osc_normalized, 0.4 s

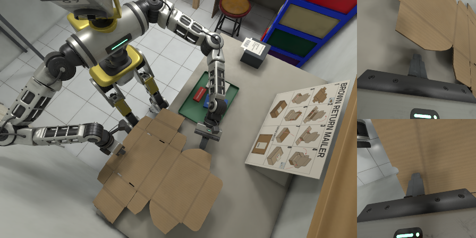R 361 -271 853, 30 8 -95, 92 23 31, 0. L 609 -4 899, 37 -73 -57, -89 -45 0, 0. Base. Camera 646 -188 1702, -25 25 -94, 68 74 1

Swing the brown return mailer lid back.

[0.007, 0.000, 0.029, 0.000, 0.000, 0.000, 0.99, 0.134, -0.330, -0.040, -0.385, -0.181, -0.070, 1.00, 0.000, 0.000, 0.000]
